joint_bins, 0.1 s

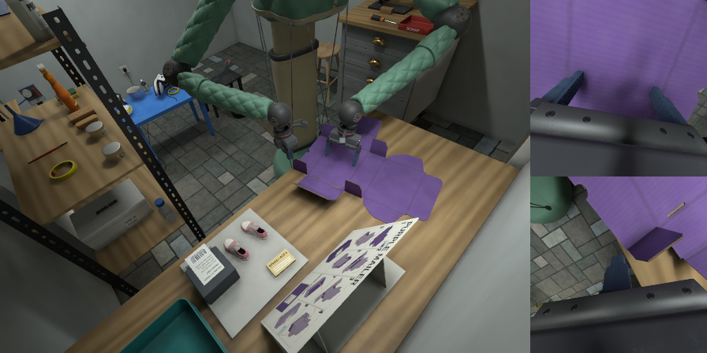R joints -5 52 -24 116 44 -78 -59, 519 -382 58, 9 8 -99, 99 6 9, 0. L joints 57 12 -102 90 50 -63 28, 605 -189 16, 10 -18 -98, -87 -49 0, 109. Torso joints 930. Base. Camera 1234 -705 860, -63 18 -76, 41 90 -13

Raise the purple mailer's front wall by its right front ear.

131 132 123 128 128 133 108 0 128 128 128 128 128 128 128 254 128 128 128 128
